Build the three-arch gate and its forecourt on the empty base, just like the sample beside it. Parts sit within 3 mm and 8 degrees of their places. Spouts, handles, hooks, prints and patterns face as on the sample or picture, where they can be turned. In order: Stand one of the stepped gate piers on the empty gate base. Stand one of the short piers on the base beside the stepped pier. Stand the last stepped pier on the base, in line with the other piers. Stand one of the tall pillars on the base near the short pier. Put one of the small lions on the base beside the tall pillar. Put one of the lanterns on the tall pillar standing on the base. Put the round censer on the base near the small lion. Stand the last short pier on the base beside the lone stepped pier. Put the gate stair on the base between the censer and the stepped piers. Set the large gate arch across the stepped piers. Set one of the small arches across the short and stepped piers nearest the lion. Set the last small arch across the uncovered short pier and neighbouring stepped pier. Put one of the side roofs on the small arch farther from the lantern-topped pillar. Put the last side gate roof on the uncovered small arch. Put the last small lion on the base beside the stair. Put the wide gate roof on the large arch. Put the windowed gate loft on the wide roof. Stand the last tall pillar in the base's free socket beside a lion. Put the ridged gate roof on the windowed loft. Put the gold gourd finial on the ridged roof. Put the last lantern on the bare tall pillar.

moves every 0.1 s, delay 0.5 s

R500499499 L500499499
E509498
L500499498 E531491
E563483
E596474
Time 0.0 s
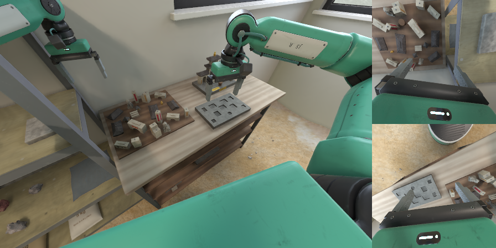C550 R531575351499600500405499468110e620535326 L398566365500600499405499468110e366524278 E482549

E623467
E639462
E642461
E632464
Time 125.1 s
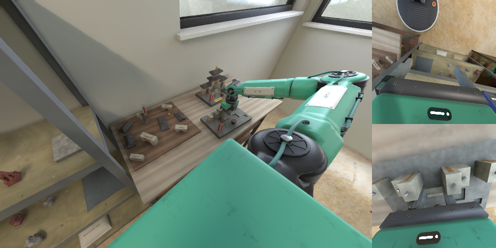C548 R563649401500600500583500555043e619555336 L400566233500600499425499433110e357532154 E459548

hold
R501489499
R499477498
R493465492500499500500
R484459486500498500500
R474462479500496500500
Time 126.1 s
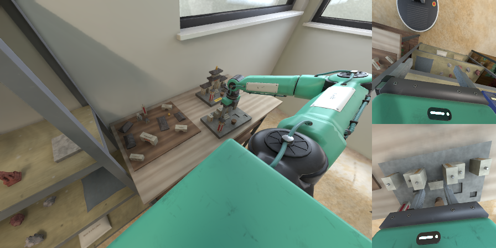C549 R560636398500600500583500556049e621554333 L400566233500600499425499433110e357532153 E459548

R455489473500493500500
R454492474499493500500
R453494475499493501500
R453495476500492501500
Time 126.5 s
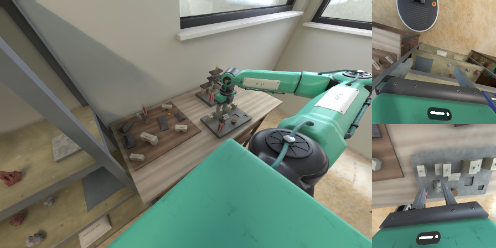C548 R543625387500600501577500564044e620554335 L400566233500600499425499433110e357532154 E459548

R452496477500492500500e466507531
R451498479500493500500e461507532
R450500481500493500500e457507531
R450501482500492500500e454508529
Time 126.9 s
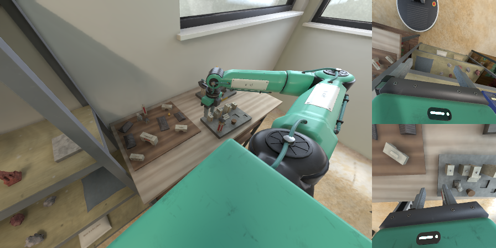C548 R522621375500600500569500572044e611557345 L400566233500600499425499433110e357532154 E459548

R450502483500492500500e450507527
R450504484500493501500e448509523
R449504486500493501500e447508520
R449506488500493501500e446506517
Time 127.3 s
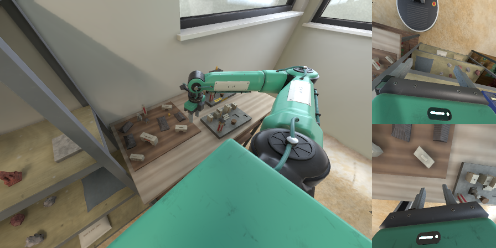C549 R500621366500600500560500580044e594561359 L400566233500600499425499433110e357532153 E459548

R449507489500493500500e444509513
R449509491500493500500e445510509
R450512492500493501500e446509505
R456516493500494501500
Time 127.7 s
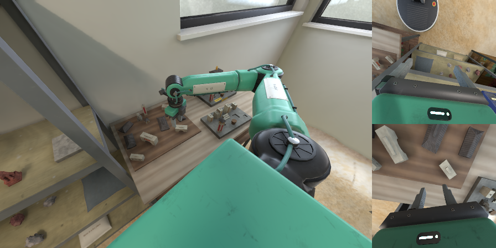C548 R478623359500600500550500586044e571564369 L400566233500600499425499433110e357532153 E459548

R462517495500496501500
R474519498501498501500
R486520499
R495517499
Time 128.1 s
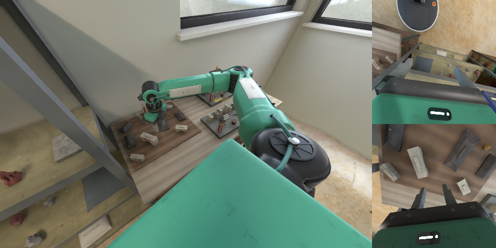C549 R455627355500600500541500591044e547568373 L400566232500600499425499433110e358532153 E459548

R500511500
R501505500
hold
hold
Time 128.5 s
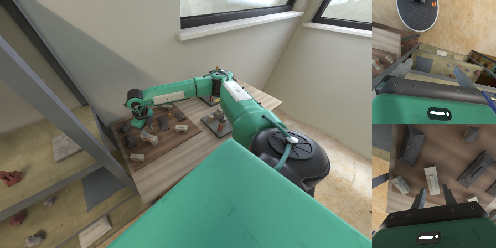C549 R443636353500600500537500593044e534572373 L401566232500600499425500433110e358532153 E459548

hold
hold
R502499500
hold
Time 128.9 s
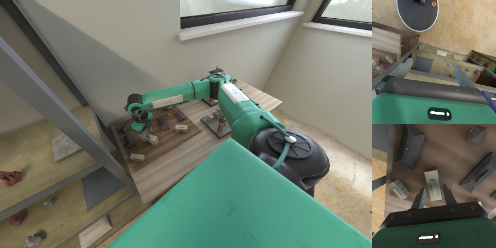C549 R442639353499600500537500593044e534574372 L401566232500600499425500433110e358532153 E459548

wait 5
R501505499
R501511499
R502513499
R501512499499500500500
R501511499
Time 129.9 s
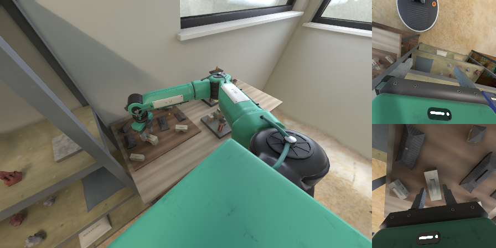C549 R442639354499600500537500593044e534574372 L401566232500600499425499433110e358532153 E459548

R501509500
R501506500
R501504500
hold
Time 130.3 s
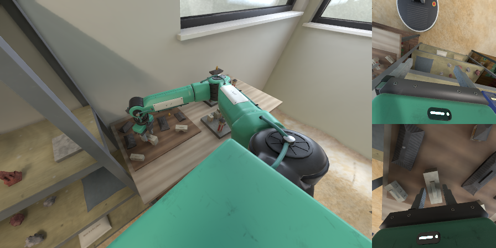C549 R442645353499600500537500593044e534577372 L401566232500600499425499433110e358532153 E459548

hold
R501499499500500500460
R501499499500500500460
R501499499500500500462
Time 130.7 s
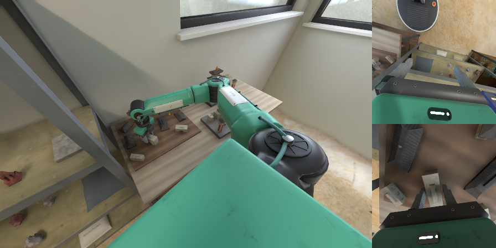C549 R442648353499600500537501593044e533578371 L401566232500600499425499433110e358532153 E459548

hold
hold
hold
hold
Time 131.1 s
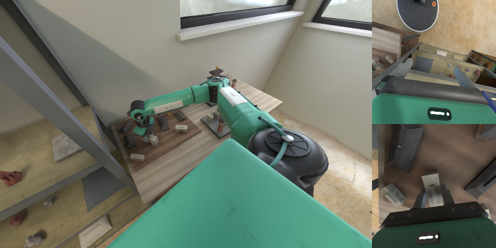C549 R442648353500600500537501593033e533578371 L401566232500600499425499433110e358532153 E459548

hold
R503488501
R507477502500499500500
R519471508501497500500
R532469514501494500500
R542472518500491500500
R546476520500489500500e546482499
R547480521499489500500e547482496
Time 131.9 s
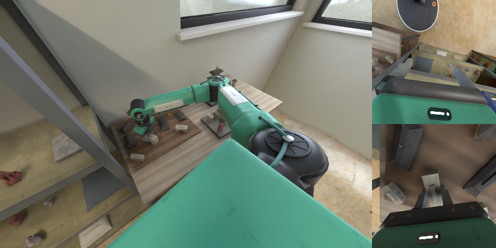C549 R444644354500600499537501593033e535576372 L401566232500600499425500433110e358532153 E459548

R547481522500488500500
R548483522500488499500
R548484521500488499500
R548486521500488500500
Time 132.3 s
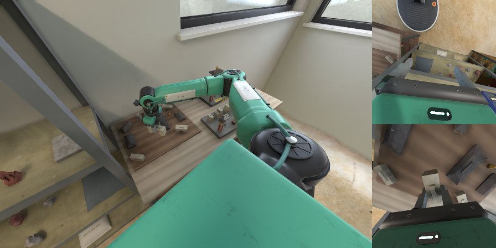C549 R460632361499600500524500597033e553568373 L401566232500600499425500433110e358532153 E459548

R549486521500487500500
R549487521500487499500
R549488522500487499500
R548489522500487500500
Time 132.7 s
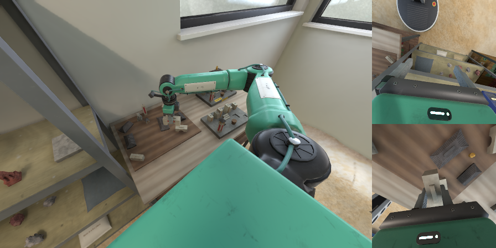C549 R481624372499600500506500600033e575563368 L400566232500600499425500433110e358532153 E459548

R548490522500487500500
R549491521501488500500
R549492521501488500500
R549493522500488499500
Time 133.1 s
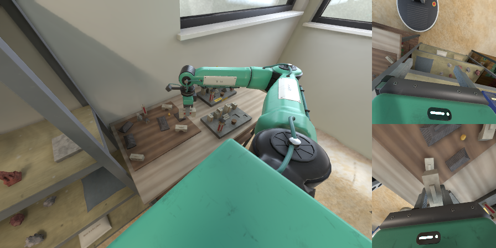C549 R502619382500600500486500599033e593560359 L400566232500600499425499433110e357532153 E459548

R550494522500488499500
R549496522500488500500
R548499521500489500500
R545503520500490500500
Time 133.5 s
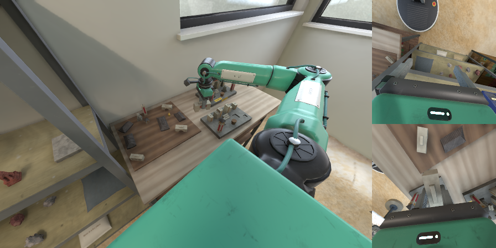C549 R524616392499600500467499595033e608557348 L400566233500600499425499433110e357532153 E459548

R540507517501492500500
R527513512501495499500
R515518506
R505515502
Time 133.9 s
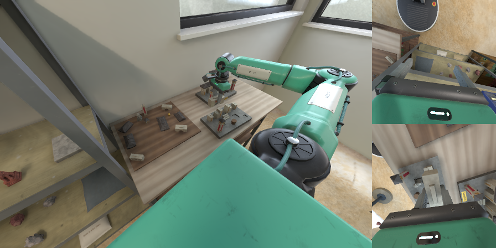C549 R546615403499600500451500587033e616555340 L400566233500600499425499433110e357532153 E459548

R500510499
R500504498
hold
hold
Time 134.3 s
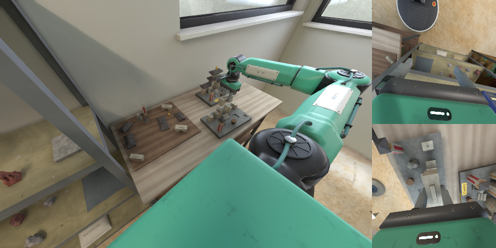C549 R558621409500600500444500583033e618554337 L400566233500600499425499433110e357532153 E459548

hold
hold
hold
R498498498
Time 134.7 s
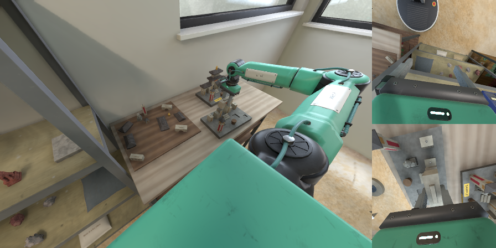C549 R559624409500600500444500583033e618554337 L400566233500600499425499433110e357532153 E459548

hold
R499498498
hold
hold
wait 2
